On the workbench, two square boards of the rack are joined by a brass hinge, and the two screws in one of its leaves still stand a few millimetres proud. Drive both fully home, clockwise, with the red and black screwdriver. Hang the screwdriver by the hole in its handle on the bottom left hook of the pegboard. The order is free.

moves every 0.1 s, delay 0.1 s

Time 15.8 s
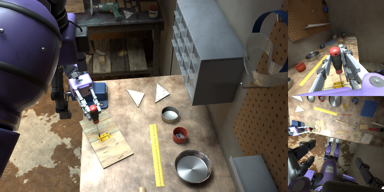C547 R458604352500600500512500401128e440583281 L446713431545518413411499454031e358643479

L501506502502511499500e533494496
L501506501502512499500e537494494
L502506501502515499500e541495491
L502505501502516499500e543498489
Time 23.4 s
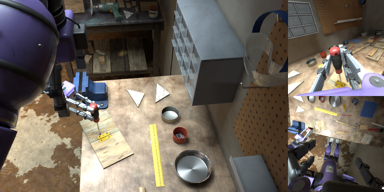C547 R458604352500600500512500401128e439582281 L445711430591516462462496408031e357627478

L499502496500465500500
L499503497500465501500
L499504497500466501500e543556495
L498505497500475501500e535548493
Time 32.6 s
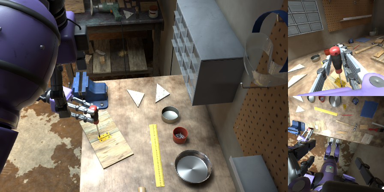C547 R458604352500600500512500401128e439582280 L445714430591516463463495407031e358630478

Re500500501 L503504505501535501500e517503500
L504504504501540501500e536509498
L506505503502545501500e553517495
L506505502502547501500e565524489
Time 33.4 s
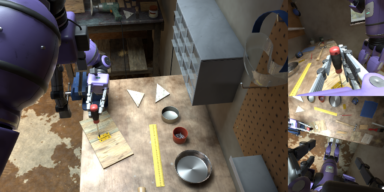C547 R458604352500600500512500401128e439582280 L448714432492516402400495507031e397642469

L502505499502515499500e529508479
Le508503494
hold
hold
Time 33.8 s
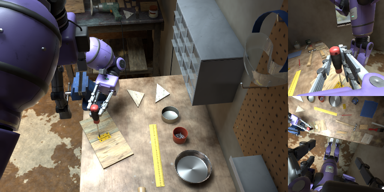C547 R458604352500600500512500401128e440583280 L449714432473517405404495527031e413646459

L500500500500496499500
L499496501500491500500
L497495502500481500500
L495497501500470500500e448475531
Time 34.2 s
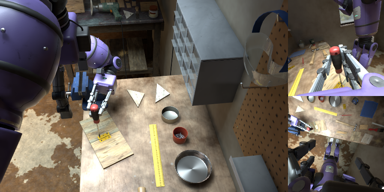C547 R459604352500600500512500401128e440583281 L449713432483517403402495517031e410643462

L493499500500459500500e428473535
L493499500500452500500e415473531
L495499499500450500500e414478522
L496499498499451500500e427485512
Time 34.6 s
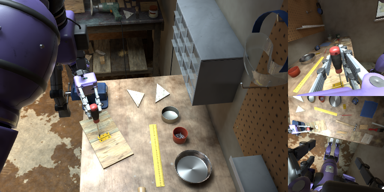C547 R458604353500600500512500401128e439582281 L447712432544516412411496454031e381631475

L496499497499457500500e447491506
L496500497500463501500e469497502
L496501497500466501500
L498500496499466501500
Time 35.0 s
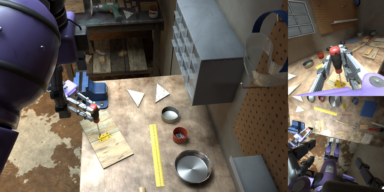C547 R458604352500600500512500401128e439582281 L446711430588515455455496411031e358627478

L498503495499465501500
L500502496500465500500
L500504497500465501500
L499505497500468501500
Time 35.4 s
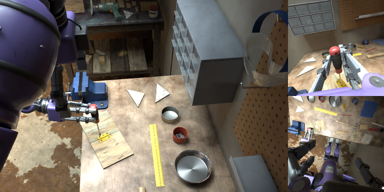C547 R458604352500600500512500401128e439582281 L445712428599516505506495400031e364636479

L498505498501480501500
L498505499
L499505500499499500500
L499505500499502501500
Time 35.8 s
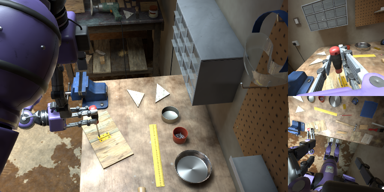C547 R459604352500600500512500401128e439582281 L444714428594517529530496405031e376652476

L499505501500509502500
L499505503500518502500
L500505504499525502500
L499505504500529502500
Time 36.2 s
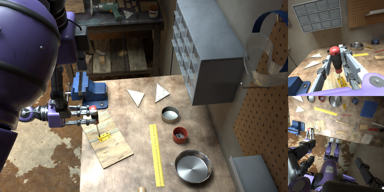C547 R458604352500600500512500401128e439582280 L445714428598516510511495401031e370645478

L499505504501530502500
L500505504501531502500
L501505504502532502500
L502505504502533501500
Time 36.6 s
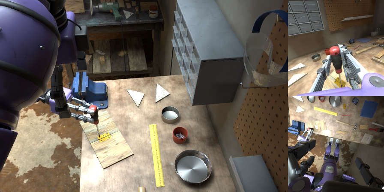C547 R458604352500600500512500401128e439582280 L445714430592516465466495406031e358631478

L502505505501534501500
L503505505502535501500e526506499
L505505503502539501500e538514498
L506505502503544501500e552522494
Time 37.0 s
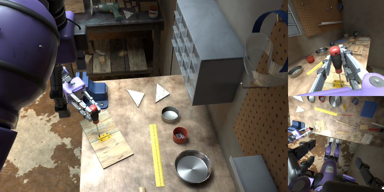C547 R458604352500600500512500401128e439582280 L446714432562516423423495437031e363631478

L506505502503544501500e561526488
L505506501502541501500e574522478
L504506500502538500500e582516466
L504506499502534499500e576515459
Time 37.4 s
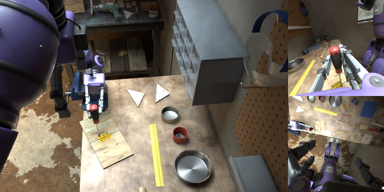C547 R458604353500600500512500401128e439582280 L448714432504517401400495495031e389640473

L504506499502527499500e557514462
L502505499502515499500
hold
hold
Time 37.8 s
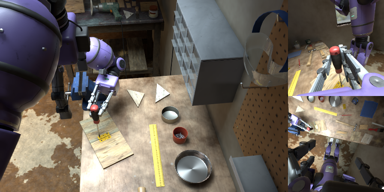C547 R459604352500600500512500401128e440583281 L449714432472518406404494527031e413645459

hold
L500500501500496500500
L499496501499490500500
L497495502499481500500
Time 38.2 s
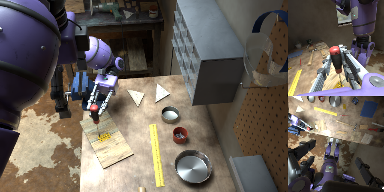C547 R459604352500600500512500401128e440582281 L449714432477517404403495523031e412645460

L496497502500470500500e449474530
L494499500501459500500e429471535
L493499499500452500500e414474532
L494499498500450500500e414478522
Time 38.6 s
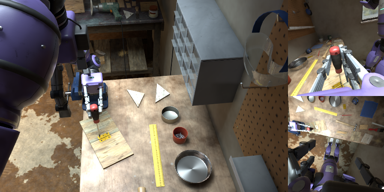C547 R458604353500600500512500401128e439582281 L447713432526517405404496473031e392634472

L496499499500451500500e426484512
L496499498500457501500e446491506
L495501497499463502500e469497502
L498499497499465501500
